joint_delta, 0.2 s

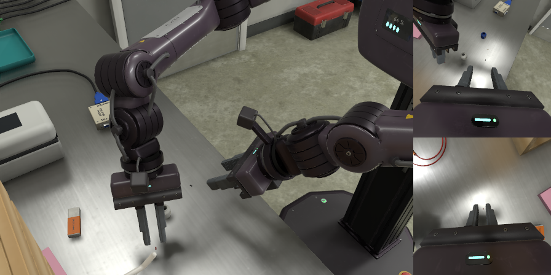R joints 76 12 -69 43 -72 -4 44, 670 -37 45, 16 41 -90, 93 -36 0, 16. L joints 106 32 -122 108 -19 -2 100, 520 -47 103, 30 -64 -70, -90 -43 0, 42. Torso joints 715. Camera 797 323 653, -39 -59 -70, -83 55 0

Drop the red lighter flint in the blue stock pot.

R491486492472517505482500
